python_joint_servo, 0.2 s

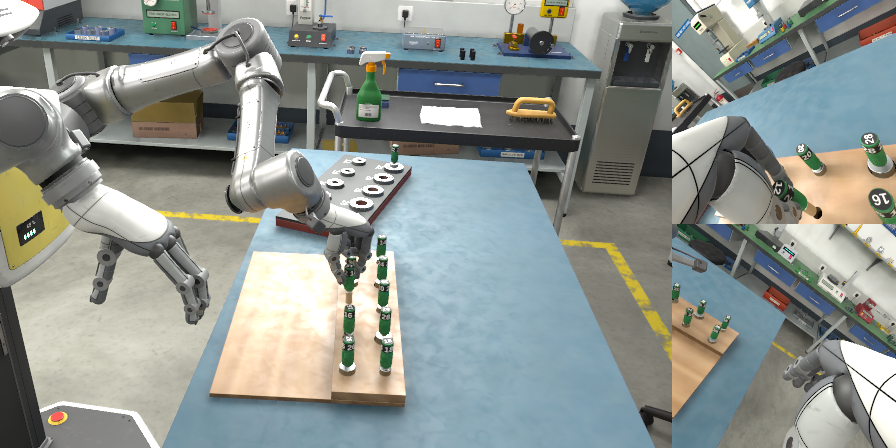R joints 51 94 -16 115 -91 87 -141, 495 -355 261, 0 0 -100, 100 0 0, 104, tips 9 -10 133, 25 112 135, 7 113 135, -11 113 131. L joints 110 29 -105 97 77 -84 130, 695 9 97, 4 3 -100, -77 -63 -5, 5, tips 16 -34 134, 17 -62 135, 7 -49 68, -11 -46 60. Torso joints 590. Base. Camera 795 -953 694, -12 88 -46, 99 15 3
right.servo_j([0.894, 1.634, -0.272, 2.009, -1.587, 1.519, -2.467])
right.gripper.move(0.104)
right.move_thumb(0.009, -0.010, 0.133)
right.move_index(0.025, 0.112, 0.135)
right.move_middle(0.007, 0.113, 0.135)
right.move_ring(-0.011, 0.113, 0.131)
left.servo_j([1.925, 0.505, -1.838, 1.698, 1.349, -1.458, 2.275])
left.gripper.move(0.005)
left.move_thumb(0.016, -0.034, 0.134)
left.move_index(0.017, -0.062, 0.135)
left.move_middle(0.007, -0.049, 0.068)
left.move_ring(-0.011, -0.046, 0.060)
torso.move(0.590)
base.move(0.000, 0.000, 0.000)

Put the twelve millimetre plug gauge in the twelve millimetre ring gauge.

right.servo_j([0.896, 1.633, -0.272, 2.009, -1.588, 1.521, -2.466])
left.servo_j([1.985, 0.572, -1.831, 1.734, 1.398, -1.466, 2.232])
left.gripper.move(0.000)
left.move_thumb(0.017, -0.053, 0.128)
left.move_index(0.020, -0.043, 0.128)
